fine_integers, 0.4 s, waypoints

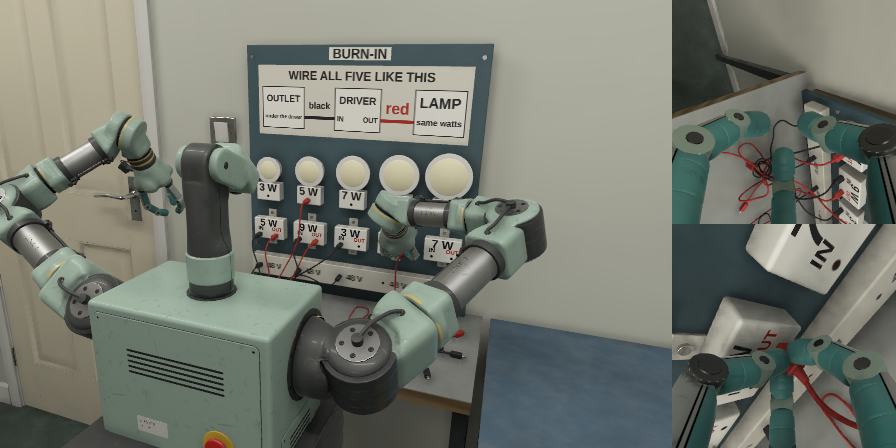R 643 -144 178, 77 2 -63, -63 -1 -77, 3, tips 0 -4 142, 12 4 145, -11 4 145. L 468 422 275, 55 0 -83, 77 37 51, 24, tips 0 20 146, 17 -10 147, -17 -10 147. Base. Camera -504 -367 583, 91 32 -28, 34 -94 2
64269,-14369,17776,-17105,16732,-7894,276,0,-396,14184,1152,440,14514,-1103,430,14521,46775,42211,27530,14679,21721,4372,2407,0,2006,14644,1722,-998,14697,-1729,-1034,14686,0,0,0

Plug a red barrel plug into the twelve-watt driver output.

63384,-14503,18192,-17119,16741,-7892,858,0,-777,14191,1454,581,14553,-1403,567,14577,46964,42229,27444,14680,21728,4368,2378,0,2008,14640,1712,-1000,14725,-1728,-1031,14708,16,1,1
